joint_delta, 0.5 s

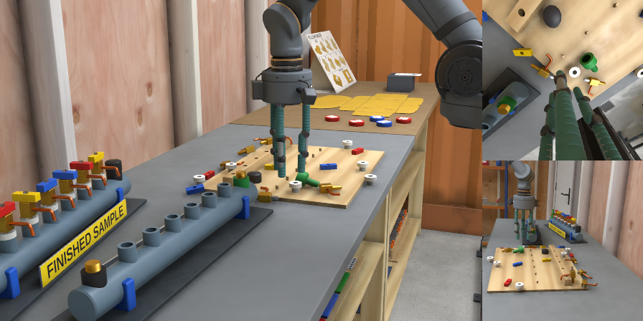R joints 33 -16 32 104 -14 51 -30, 544 -196 75, 0 0 -100, -1 -100 0, 44. Torso joints 730. Base. Camera 178 859 397, 39 -88 -27, -92 -40 -2

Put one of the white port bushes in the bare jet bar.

R521512528492506477474500 B500500500
